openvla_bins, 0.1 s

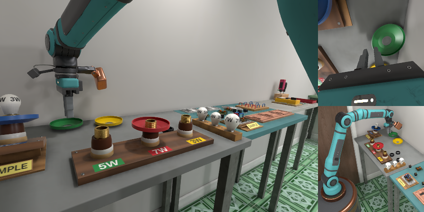R -309 25 547, -4 98 21, -64 -19 74, 18. Camera 978, 5 -98 -21

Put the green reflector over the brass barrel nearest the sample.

128 128 128 128 128 128 41
